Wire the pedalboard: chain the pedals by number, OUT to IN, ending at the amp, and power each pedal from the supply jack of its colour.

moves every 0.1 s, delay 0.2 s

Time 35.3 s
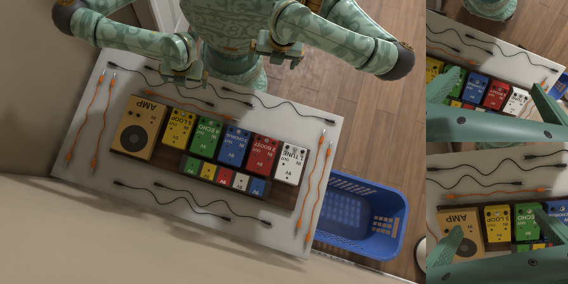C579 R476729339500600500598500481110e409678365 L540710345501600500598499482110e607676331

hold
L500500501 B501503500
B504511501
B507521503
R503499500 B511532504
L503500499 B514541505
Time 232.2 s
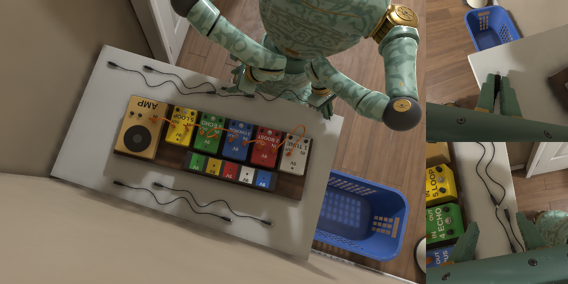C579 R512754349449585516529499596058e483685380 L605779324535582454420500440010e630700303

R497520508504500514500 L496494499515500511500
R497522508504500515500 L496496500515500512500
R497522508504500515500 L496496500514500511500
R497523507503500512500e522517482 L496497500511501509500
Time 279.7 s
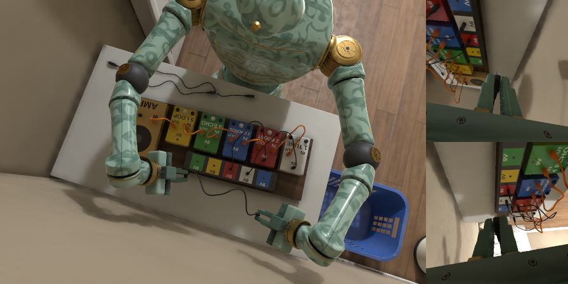C579 R475724267557582497505500600010e440707335 L529726238449582525456501410010e598709276

R502497504499500500500 B462492517
B457490521
B462487523
B475491514
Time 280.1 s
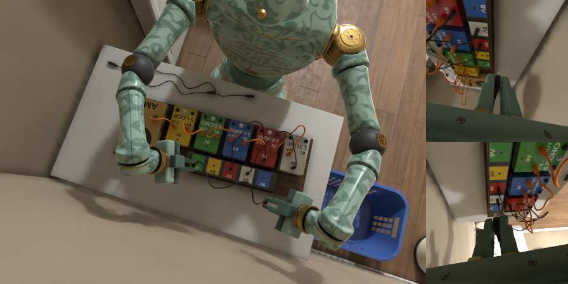C579 R485724279557582499501501600010e447707345 L540725252448582523460500408010e607709292

hold
R499502497
R501500499
hold
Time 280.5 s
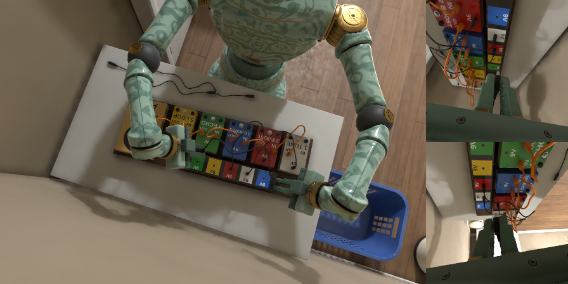C579 R488725283557582501499500600010e448707349 L543726258447582522462501407010e610709301

hold
hold
hold
hold
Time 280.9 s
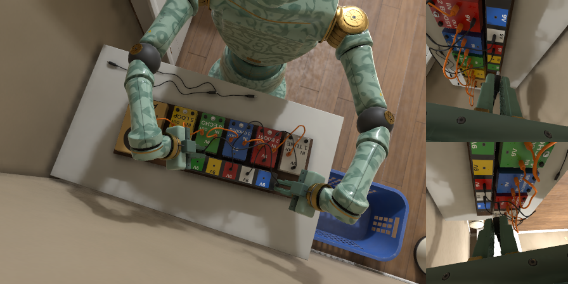C579 R488724283557582500499500600010e449707349 L543726258447582522462500407010e610709300

hold
hold
R524500506500500499500 L498499508
R546501512500500498500 L496500515
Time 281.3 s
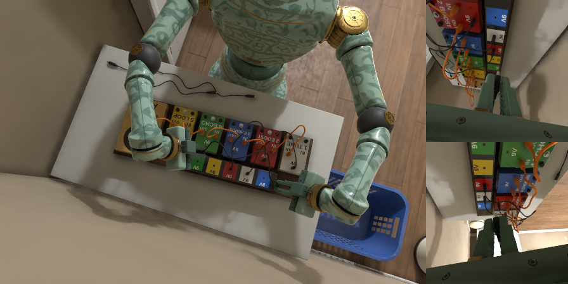C579 R488724283557582500499500600010e449707349 L543726258447582522462500407010e610709300

R551505514500500497500 L497504516
R545510512501500497500 L497509514
R534522509501500497500 L496520510501501501500
R524532506 L498531507
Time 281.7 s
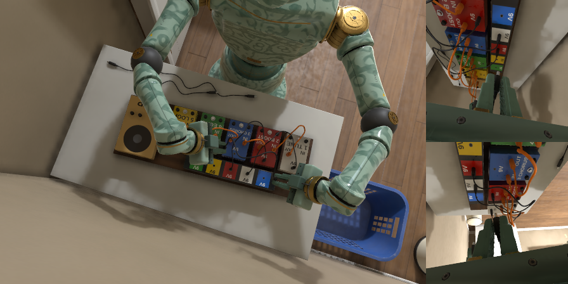C579 R508727287559580501499500600010e450712348 L542728264447582522462500407010e615713301

R512543503 L499542504
R504550501 L500549501
R500550500499500499500 L500549500
R500547501 L500547500
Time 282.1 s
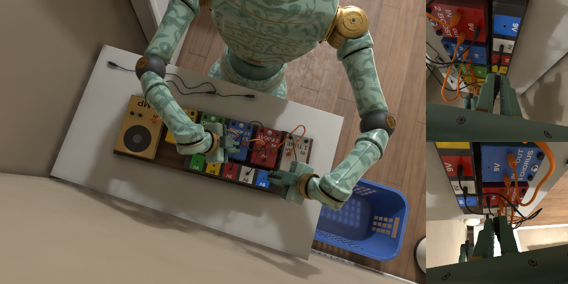C579 R515745289561580501499500600010e450726348 L541746266447581523461501408010e618724302

R500541501 L500541500
R500535501 L500534500500499500500
R500520500 L500520501
R500506500 L500506501
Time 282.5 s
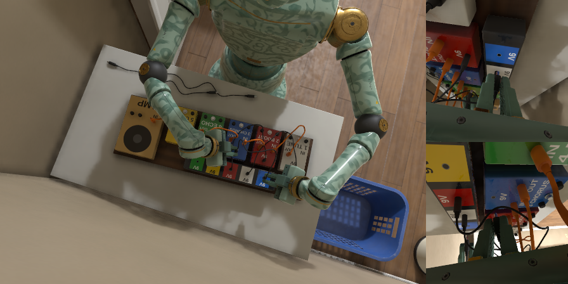C579 R515764289561579501498500600010e449738351 L541764266447581523462501408010e619735304

hold
hold
hold
hold
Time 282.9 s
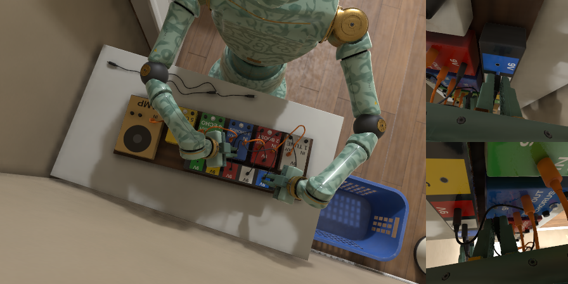C579 R515766289561579500499500600010e449739351 L541766266447581523462501408010e620736304

hold
R500500501 L501500501
R499502502 L503502502
R499503502 L504503502
R500503502 L503503502
R500504501 L502504501
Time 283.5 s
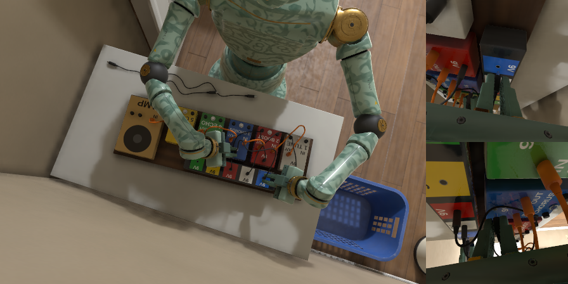C579 R514767289561579500499500600010e449740352 L542767266447581523462501408010e621736304

R500505501 L500505501
R500505500 L500505501
R500505500 L500505501
R500507500 L500507500
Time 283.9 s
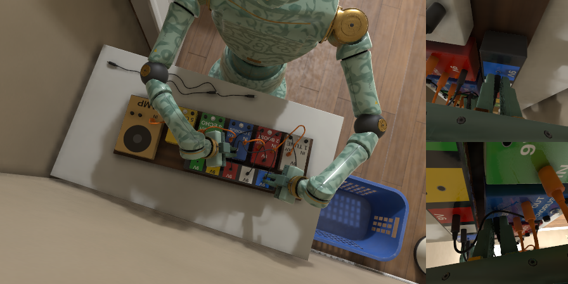C579 R515769289561579500499501600010e449741352 L542769267446581523462501408010e621738305

R500509500 L500509500
R500511501 L499510501
R500511501 L500512501
R500513501 L500513500
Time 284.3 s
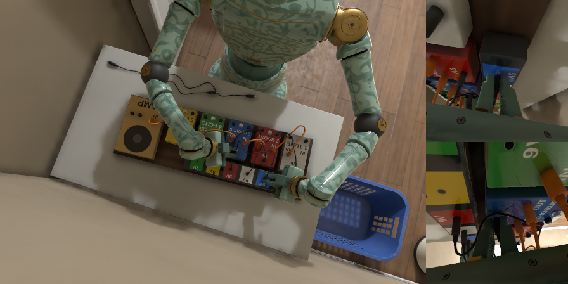C579 R514770289562579499499501600010e449742352 L543769267445581522462500407010e621738305

R500513501 L499513500
hold
hold
R500505501 L500504501
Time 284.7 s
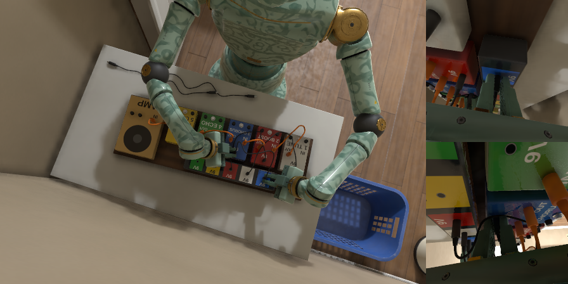C579 R514771289562578499499502600010e449743353 L543771267445581523462500407010e621739305

R500501502501499502518 L500500501500500498518
R499500502 L501499501
hold
R500498501500500500500
R499495500 L501495500
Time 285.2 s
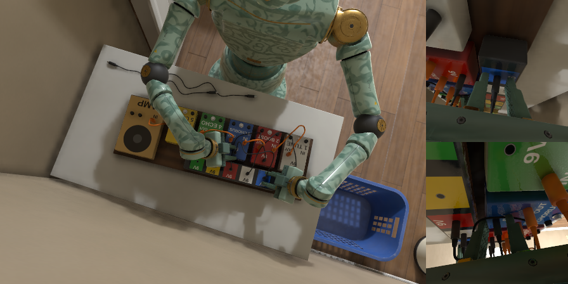C579 R514771290561579500498501600028e449742352 L543771267446581523462501407028e621739305

R495474500500500502500 L505474499499501498500
R490450500500500505500 L509450497498501497500
R490438502500500506500 L509438498498500496500
R492438502500500508500 L507438500498500494500
